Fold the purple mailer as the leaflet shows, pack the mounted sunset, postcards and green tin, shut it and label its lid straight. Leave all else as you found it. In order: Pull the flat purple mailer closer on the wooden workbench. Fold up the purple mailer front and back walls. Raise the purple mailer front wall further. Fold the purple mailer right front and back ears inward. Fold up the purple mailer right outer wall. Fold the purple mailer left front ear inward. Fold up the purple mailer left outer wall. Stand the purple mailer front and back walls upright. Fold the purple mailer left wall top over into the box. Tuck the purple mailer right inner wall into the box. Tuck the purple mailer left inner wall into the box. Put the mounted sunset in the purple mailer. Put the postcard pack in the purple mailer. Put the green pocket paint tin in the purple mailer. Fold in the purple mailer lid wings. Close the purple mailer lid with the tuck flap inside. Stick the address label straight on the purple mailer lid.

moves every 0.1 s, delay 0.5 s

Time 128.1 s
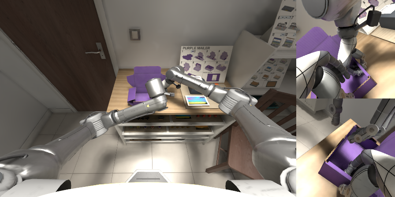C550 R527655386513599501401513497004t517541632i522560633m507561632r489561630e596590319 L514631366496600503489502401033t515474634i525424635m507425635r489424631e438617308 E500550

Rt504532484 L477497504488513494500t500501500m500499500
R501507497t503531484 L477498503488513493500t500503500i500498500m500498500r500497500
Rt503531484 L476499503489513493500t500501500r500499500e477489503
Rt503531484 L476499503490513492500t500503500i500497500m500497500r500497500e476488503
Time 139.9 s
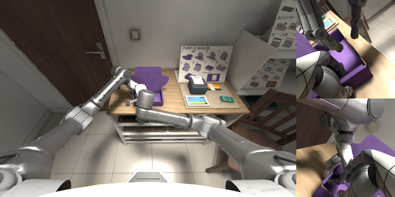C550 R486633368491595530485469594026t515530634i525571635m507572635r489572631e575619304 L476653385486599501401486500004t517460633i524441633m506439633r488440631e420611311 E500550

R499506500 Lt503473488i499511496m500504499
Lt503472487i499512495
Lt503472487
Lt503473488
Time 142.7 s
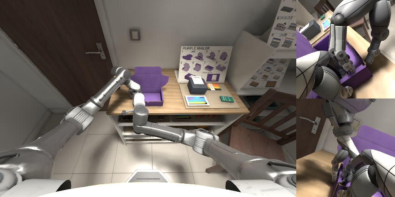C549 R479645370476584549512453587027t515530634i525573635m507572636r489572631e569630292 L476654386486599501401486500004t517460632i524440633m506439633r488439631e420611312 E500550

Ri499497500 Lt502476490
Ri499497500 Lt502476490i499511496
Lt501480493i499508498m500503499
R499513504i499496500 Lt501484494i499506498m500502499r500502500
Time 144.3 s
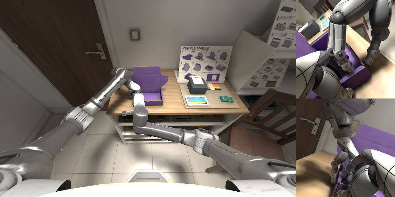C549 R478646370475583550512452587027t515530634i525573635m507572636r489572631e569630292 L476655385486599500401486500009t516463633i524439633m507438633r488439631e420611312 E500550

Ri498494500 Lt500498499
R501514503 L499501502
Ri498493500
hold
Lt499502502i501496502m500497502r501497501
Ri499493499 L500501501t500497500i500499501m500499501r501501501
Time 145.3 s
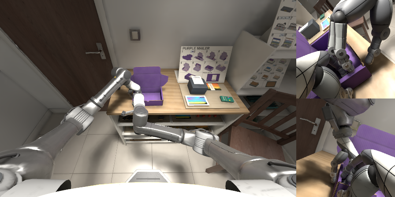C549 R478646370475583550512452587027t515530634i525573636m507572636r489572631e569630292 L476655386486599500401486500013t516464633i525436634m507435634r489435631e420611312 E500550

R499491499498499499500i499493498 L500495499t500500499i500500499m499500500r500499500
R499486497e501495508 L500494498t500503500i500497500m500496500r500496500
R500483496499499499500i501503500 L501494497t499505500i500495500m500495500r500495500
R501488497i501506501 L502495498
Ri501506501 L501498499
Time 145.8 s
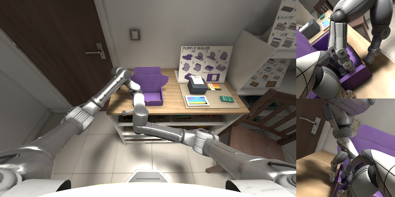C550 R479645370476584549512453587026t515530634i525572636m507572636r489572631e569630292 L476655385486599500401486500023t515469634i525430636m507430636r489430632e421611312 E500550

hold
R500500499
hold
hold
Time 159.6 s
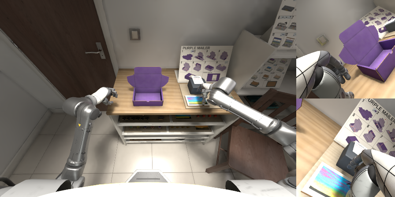C550 R594641375500600500507500600074t509490633i516612634m506547580r489544571e638595273 L447628359517591538462542418027t515471634i525428635m507428635r489427632e418643250 E500550

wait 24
R499502500
R499517505
R499531509
R499528507 L499500500
R499518502
R499512499
R500510498
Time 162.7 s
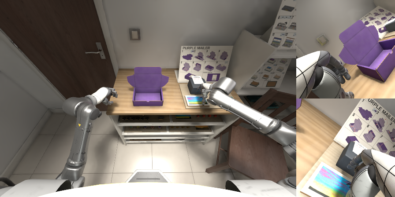C550 R594642375500600500507500600074t509490633i516612634m506547580r489544571e638595273 L447628359517591539462542418027t515471634i525428635m507428635r489427632e418643250 E500550

R500506499
L499499499
hold
R499499499t501505501i500493501
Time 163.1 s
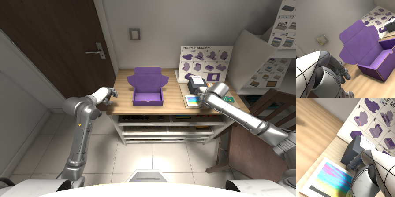C550 R594653378500600500507500600074t509490633i516612634m506547580r489544571e634601273 L447628359517591538462542418027t515471634i525428635m507428635r489427632e418643249 E500550

Rt501508501i500490501
Rt502511501i500491501
Rt501509501i500496501
Rt500517503i501479503m500500498r500500499
Rt501536501i502460500m500500496r500500497
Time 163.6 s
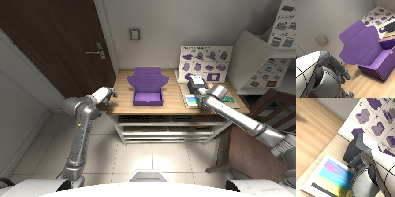C550 R594656378500600500507500600074t509489633i516612634m506547580r489544571e633602273 L447628359517591538462542418027t515471634i525428635m507428635r489427632e418643250 E500550

Rt503551497i504446495
Rt502551496m500500497r500500497
Rt502551496i503448494m500500497r500500497
Rt503550496m500500497r500500497
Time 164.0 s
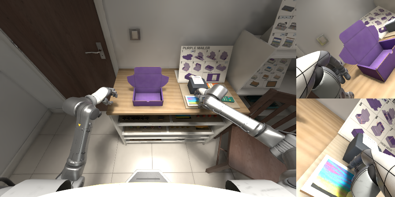C550 R594656378500600500507500600065t510496633i516607635m506547580r489544571e633602273 L447628359517591539462542418027t515471634i525428635m507428635r489427632e418643250 E500550

Rt502550496m501500497r500501497
R500497499t502550496m501500497r500501497
R500478499t502550496m500500497r500501497
R499456499t502550496m500500497r500501497e511478508
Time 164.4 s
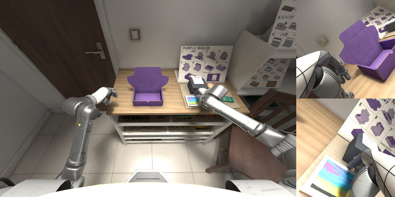C550 R594656378500600500507500600062t510498634i517605635m506547576r489544568e633602273 L447628360517591539462542418027t515471634i525428635m507428635r489427632e418643250 E500550

R496446499t502550496m500501497e512473510
R490448498501500500500t502550496r500501498e507478512
R474463498502500500500t502550496e496493515
R458480498503500500500t502550496m500501499r500501499e485508518
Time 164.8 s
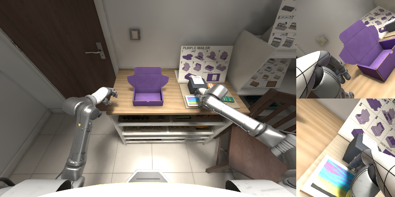C550 R594655378500600500507500600062t510498634i516605635m507547572r489545564e633602273 L447628359517591538462542418027t515471634i525428635m507428635r489427632e418643250 E500550

R448491498504500500500t502550496e478517520
R446496497505500500500t502550496
R446498496505500500500t501550496
R446498496504499500500t501550496
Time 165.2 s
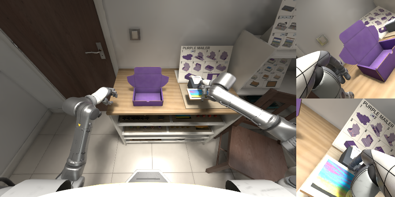C550 R591634378500600502507498600063t510498634i516605635m507548569r489546561e637593276 L447628359517591539462542418027t515471634i525428635m507428635r489427632e418643250 E500550

R446499497504499500500t501550496
R447500498504500500500t501550496e466516521
R447501499504500500500t501550496e464514521
R447503500504499500500t501550496e461514520
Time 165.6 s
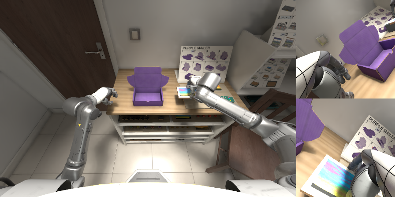C550 R569631377500600508507492599063t510498634i516605635m507549568r489547560e629599283 L447628359517591538462542418027t515471634i525428635m507428635r489427632e418643249 E500550

R447504501503499500500t501550495e459512519
R447503502503500500500t501550495e458510518
R448504503503500501500t501550495e457508517
R449505504t501549496e457505515
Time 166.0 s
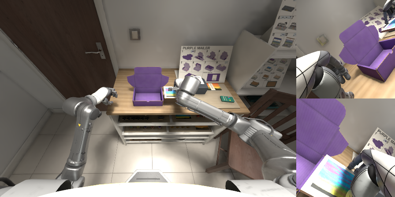C550 R546631377500599514507486599063t510498634i516605635m507549568r489547560e615608292 L447628359517591538462542418027t515471634i525428635m507428635r489427632e418643249 E500550

R450506508502500500500t500548496i504446494e456502516
R454507511t500548496e458499515
R472504507t500548495
R491500502t500548495
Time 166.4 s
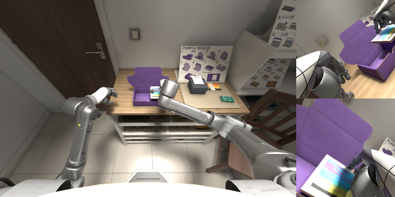C550 R522633378500598519506481598063t510499634i516605635m507549568r489547560e597613301 L447628359517591538462542418027t515471634i525428635m507428635r489427632e418643249 E500550

Rt500548495
Rt500548495
Rt500548495
Rt500548495
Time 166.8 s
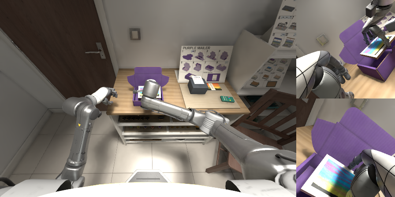C550 R502636383501598521506479598062t510499634i516606635m507549568r489547560e579614308 L447628359517591538462542418027t515471634i525428635m507428635r489427632e419643249 E500550

R501499499t499548496
R502500499t499548496
Rt499548496
Rt499548495i505446494
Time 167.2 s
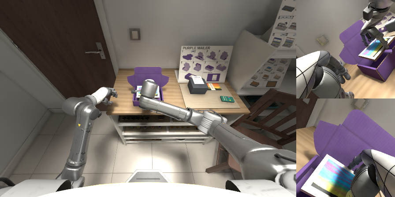C550 R501637383500598521506479598063t510499634i516605635m507549568r489547560e576614308 L447628359517591539462542418027t515471634i525428635m507428635r489427632e418643249 E500550

Rt499548495
Rt499548496
R501504500t499548496
R501513504499500500500t499548496
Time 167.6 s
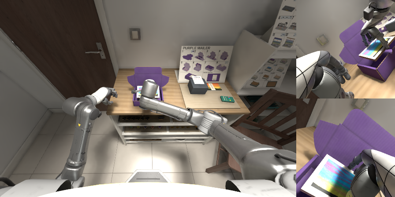C550 R501637383500598521506479598063t510498634i516605635m507549568r489547560e577614308 L447628359517591538462542418027t515471634i525428635m507428635r489427632e419643249 E500550

R501521505497500500500t499548496
R501523504494499500500t500548496
R501523502492499500500t500548496
R500522502491500500500t500548496e494498503
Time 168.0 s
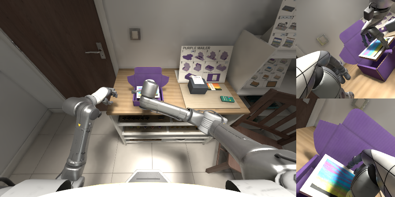C550 R501637383500598521506479598062t510499634i520605635m507549568r489547560e577614308 L447628359517591538462542418027t515471634i525428635m507428635r489427632e419643249 E500550

R501521501491500500500t501548496e494497503
R501518501492500501500t501548496e494498502
R501513500495500501500t500525501i499472501e495500501
R501505499498500500500t500499500i500499500e497500501
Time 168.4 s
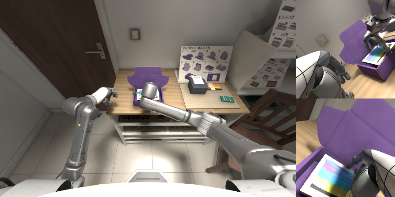C550 R502647385500599514506486599062t510498634i520605635m507549568r489547560e575616307 L447628359517591538462542418027t515471634i525428635m507428635r489427632e419643249 E500550

Ri500501500
Ri500501500
Rt500501500i500501500
hold
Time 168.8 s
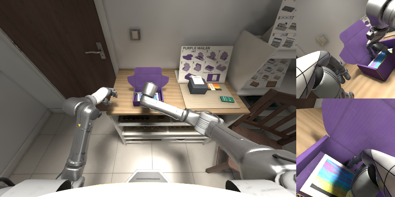C550 R502657385500600501506499600062t510498634i520605635m507549568r489547560e573615308 L447629359517591538462542418027t515471634i525428635m507428635r489427632e419643249 E500550

R500499499t500497500i501503500
Ri501504500
hold
hold
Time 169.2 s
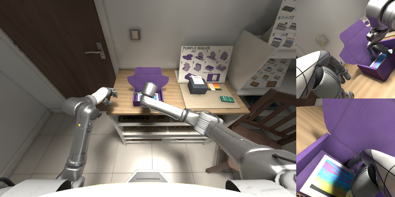C550 R502657385500600500506500600066t510496634i520607635m507549568r489547560e573615308 L447628359517591538462542418027t515471634i525428635m507428635r489427632e419643249 E500550

Ri500503499
hold
R501498499
R501496499
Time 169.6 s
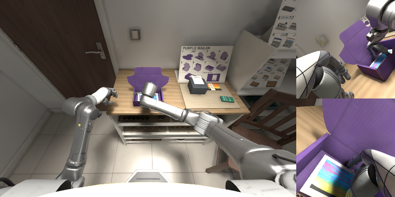C550 R502657385500600500506500600068t509495634i520609635m507549568r489547560e572615308 L447628359517591538462542418027t515471634i525428635m507428635r489427632e419643249 E500550

R501492499i500504499
R500487499
R500488499
R501493499
hold
Rt500498499
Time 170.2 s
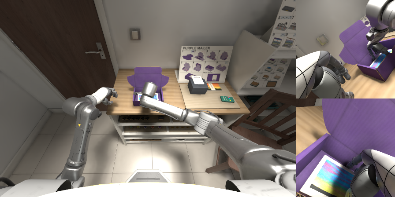C550 R502657385500600500506500600068t509495635i520609635m507549568r489547560e573615308 L447628359517591538462542418027t515471634i525428635m507428635r489427632e419643249 E500550

hold
hold
hold
R500498499
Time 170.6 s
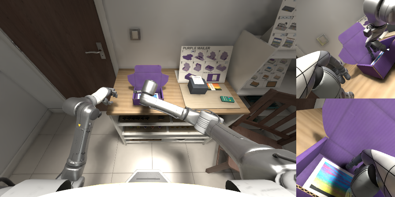C550 R502653385500600500506500600068t510496635i520610635m507549568r489547560e573615309 L447628359517591538462542418027t515471634i525428635m507428635r489427632e419643249 E500550

hold
Rt500498500i500504499
hold
Rt500499500
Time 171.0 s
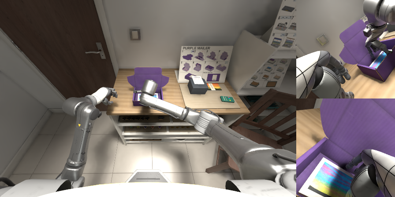C550 R502653385500600500506500600067t510496634i520610635m507549568r489547560e573614309 L447628359517591538462542418027t515471634i525428635m507428635r489427632e419643249 E500550

R501496499501500500500i496500500m499498513r500497511
R500484498505501500500t500502500i496495501m500498512
R501471496509501500500t500515502i497482504m500499507r500498507
R506467492511501500500t501534500i500465503m500501498r500501498e513498499
R515470488512501500500t501537498i501462500m500500496r500500497e521500496
R530476484509500500500t498485497i500516496m500500503r500499502e532502490
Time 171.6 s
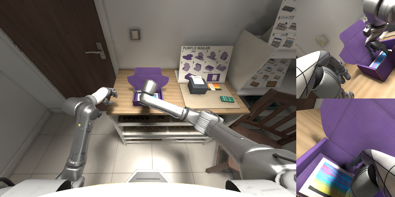C550 R502653385500600500506500600067t510497635i520611635m507549568r489547560e573614309 L447628359517591538462542418027t515471634i525428635m507428635r489427632e419643249 E500550

R544482483t495472498i499531497e541501486
R551488488e544497484
R554493493t498488499i499514497e544494484
R555495496498500500500t499494500i500510498e544491483
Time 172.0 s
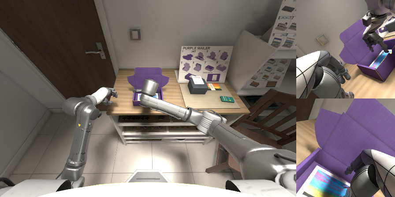C550 R503641384500599514507486599030t513519636i517582639m507547577r489544568e576614308 L447628359518591538462542418027t515471634i525428635m507428635r489427632e419643249 E500550

R555495497497500500500t499495500i500510498e543489482
R555495497497500500500e541486481
R555496497497500499500t500498500i500504499e540485480
R554495499e537483480
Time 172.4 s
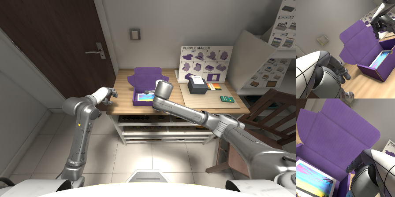C550 R524634378500598520507480598060t510497634i516600637m507547580r489543571e597614301 L447628359517591539462542418027t515471634i525428635m507428635r489427632e418643249 E500550

R552495503498500500500e534481481
R551496511497500500500e528479487
R550496519497500500500e522478493
R548497523e517479497
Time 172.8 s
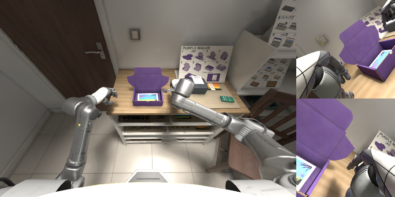C550 R545632377499599516507484598069t509493634i516609635m507547580r489543571e611610294 L447628359517591538462542418027t515471634i525428635m507428635r489427632e418643249 E500550

R547497525498501500500
R547496525498500500500
R547495525498500500500
R547496525498500499500
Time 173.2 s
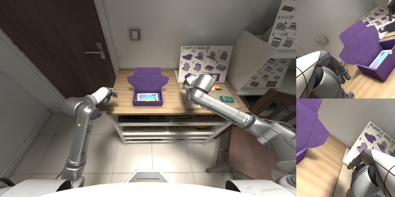C550 R568631380500599512506488599071t509492634i516610635m507547580r489543571e626601286 L447628359517591539462542418027t515471634i525428635m507428635r489427632e418643250 E500550

R547496525498500499500
R546497525
R546496525499500500500
R546496525498500499500
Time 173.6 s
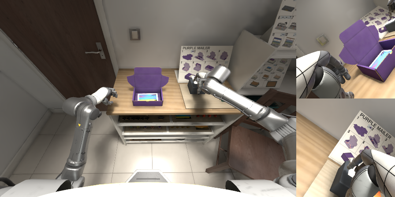C550 R589630391499600508506492599071t509492634i516610635m507547580r489543571e633592285 L447628359517591539462542418027t515471634i525428635m507428635r489427632e418643249 E500550

R546497525498500499500
R545501525498500499500
R541507523498501499500
R526525515
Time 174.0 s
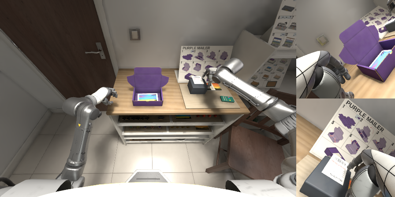C550 R611629402499600505506495600071t509491634i516610635m507547580r489543571e634585288 L447628359517591539462542418027t515471634i525428635m507428635r489427632e418643249 E500550

R511539506
R503530501
hold
R497501498
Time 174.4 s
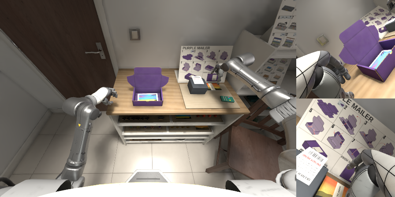C550 R631629413499600500506500600071t509491634i516610635m507547580r489543571e630579298 L447628359517591539462542418027t515471634i525428635m507428635r489427632e418643249 E500550

hold
hold
hold
R498498499
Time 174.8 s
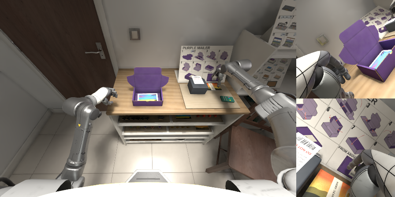C550 R637641416499600500507500600071t509491634i516610635m507547580r489543571e623581304 L447628359517591538462542418027t515471634i525428635m507428635r489427632e418643249 E500550

R497498499
hold
hold
hold
R501516496
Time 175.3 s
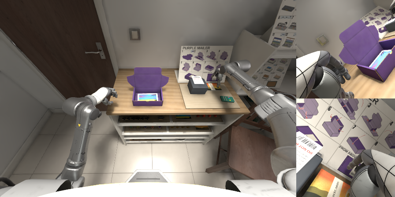C550 R637642416500600500507500600071t509491634i516610635m507547580r489543571e623582304 L447628359517591538462542418027t515471634i525428635m507428635r489427632e418643249 E500550

R502532494
R501529495
R500516498
R498511498
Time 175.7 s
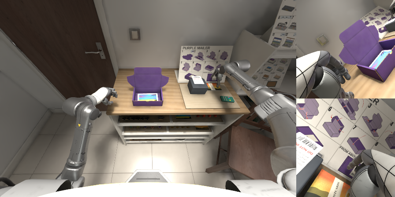C550 R636642417500600500507500600071t509491634i516610635m507547580r489543571e623582304 L447628359517591539462542418027t515471634i525428635m507428635r489427632e418643249 E500550

R498510498
R499505498
hold
hold
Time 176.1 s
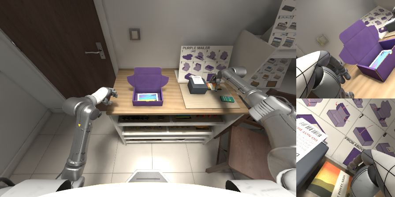C550 R637653415500600500506500600071t509491634i516610635m507547580r489543571e620586305 L446628359517591538462542418027t515471634i525428635m507428635r489427632e418643249 E500550

Rt500502500i500499500
Rt501506500i500495500
Rt501509500i500492500
R499499499t502510500i500491500
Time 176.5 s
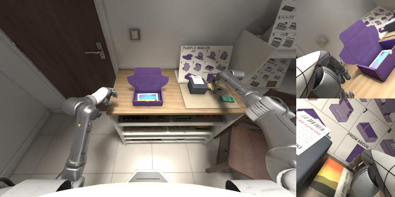C550 R637656415500600500507500600071t509491633i516610635m507547580r489543571e618588306 L447628359517591538462542418027t515471634i525428635m507428635r489427632e418643249 E500550

Rt502511500i500490500
R498499499500501500500t502512500i500493500
Rt501503500i500494500
Rt501518501i501481501m500500498r500501499
Rt502536497i502463497m500500496r500500497
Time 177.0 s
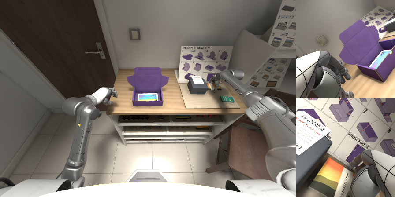C550 R637656415500600500507500600063t510496634i516605635m507547580r489543571e618588306 L447628359517591538462542418027t515471634i525428635m507428635r489427632e418643249 E500550

Rt504551491i504449490
Rt504550490m500500497r500500497
Rt504550490m500500497r500500497
Rt503549490i507449489m500500497r500500497
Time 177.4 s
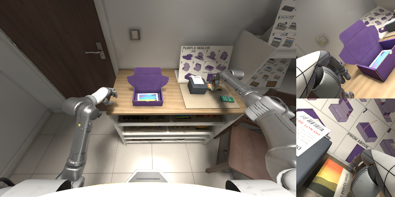C550 R637656415500600500507500600054t511503633i516599635m507547580r489543571e617588306 L447628359517591539462542418027t515471634i525428635m507428635r489427632e418643249 E500550

R500500498t503548490m500500497r500501497
Rt503548490m500500497r500501497
R499496498t502548490m500500497r500501497
R499477496t502547490m500500497r500501497e515490493
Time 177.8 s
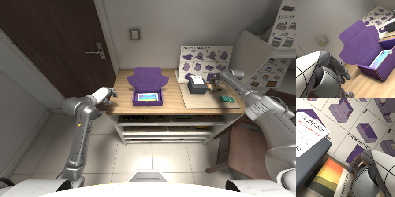C550 R637656416500600500507500600051t511505634i514598635m507547576r489543568e617588306 L447628359517591539462542418027t515471634i525428635m507428635r489427632e418643249 E500550

R499455492t502546491i506449491m500501497
R499447481t502545491i506450491r500501499
R494450472t501544491m500501498r500502499
R481465466t501544491m500501499
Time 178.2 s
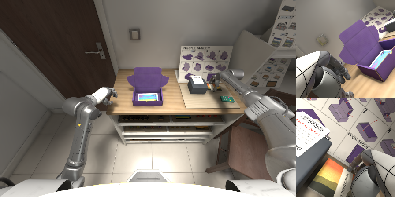C550 R637656415500600499507501600051t511506634i515599635m507547572r489544564e617588306 L447628359517591539462542418027t515471634i525428635m507428635r489427632e418643249 E500550

R468479465t501544491
R460489465t500539493i500455493
R457493466t501535495i500459495
R454496467t500533496i500462496
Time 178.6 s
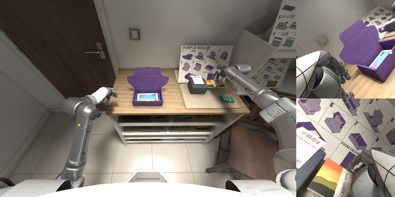C550 R637641412500600500508500600051t511506634i519599635m507548569r489545561e628582298 L447628359517591538462542418027t515471634i525428635m507428635r489427632e418643249 E500550

R452496470500499501500t500532496i501464496
R449498477501499501500t502544493i503453492
R446499483502500500500t503548491i504450490
R444500487503500500500t503549490i504449489
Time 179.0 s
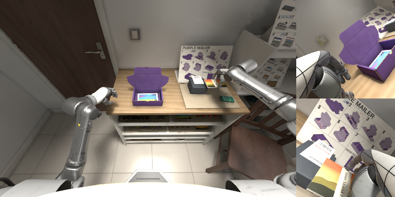C550 R625631397501600501508499600052t511506634i519599635m507549568r489547560e639580284 L446628359517591538462542418027t515471634i525428635m507428635r489427632e418643250 E500550

R444500489503500501500t503549490e483519512
R444500489503500501500t503548490e480519515
R445499490504499500500t503548490e477521516
R445500490503499500500t503548490e474523517
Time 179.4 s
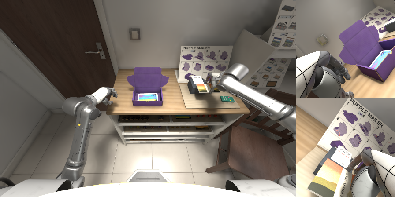C550 R604630386500600502507498600053t511505634i517598635m507549568r489547560e640584279 L446628359517591539462542418027t515471634i525428635m507428635r489427632e418643250 E500550

R445501490503500500500t503547491i502450490e471522518
R444501491504500500500t503546491i502451491e468521519
R444501493503500500500t503545492i503452492
R445502496503500500500t503545492i504453492
